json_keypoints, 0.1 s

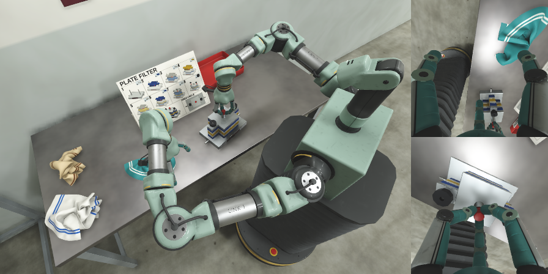R 476 -5 146, 0 0 -100, -23 -97 0, 11, tips 0 -14 145, 12 4 145, -13 7 145. L 448 362 210, 0 0 -100, 93 38 0, 142, tips 0 82 147, 71 -41 147, -71 -41 147. Base. Camera 83 548 913, 39 -41 -82, -77 -63 -5
{"right": {"points": [475.7, -5.0, 266.0, 479.7, 9.8, 146.0, 472.6, -20.7, 146.1], "thumb": [0.0, -13.9, 144.8], "index": [11.9, 3.7, 144.7], "middle": [-12.9, 6.9, 144.8]}, "left": {"points": [447.5, 362.0, 329.6, 522.6, 392.3, 209.6, 372.5, 331.1, 209.6], "thumb": [0.0, 82.0, 146.6], "index": [71.1, -41.1, 146.5], "middle": [-71.1, -41.0, 146.5]}, "base": [0.0, 0.0, 0.000]}

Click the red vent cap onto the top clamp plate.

{"right": {"points": [475.5, -5.4, 266.9, 481.2, 17.1, 146.8, 470.6, -29.0, 147.0], "thumb": [0.0, 13.9, 126.1], "index": [-22.9, -13.4, 113.9], "middle": [22.0, -12.5, 114.1]}, "left": {"points": [447.5, 362.1, 329.6, 522.6, 392.5, 209.5, 372.6, 331.2, 209.6]}, "base": [0.1, 0.1, -0.001]}
